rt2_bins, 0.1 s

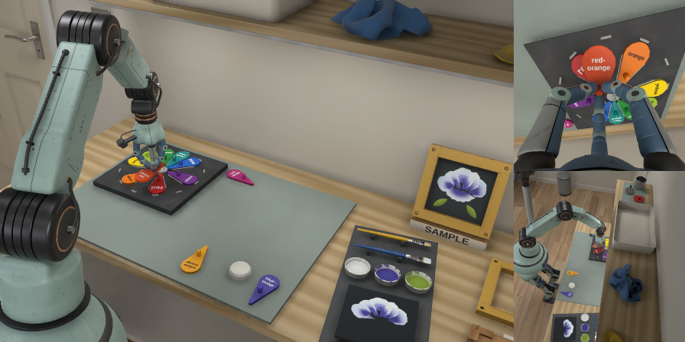R 516 211 96, 5 1 -100, 65 76 4, 8, tips 0 -12 146, 10 6 147, -11 6 146. Base. Camera -472 -698 912, 73 42 -54, 50 -86 1

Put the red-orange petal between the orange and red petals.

0 127 133 126 126 134 139 255 128 128 128 128 128 128 127 128 128 128 128 128
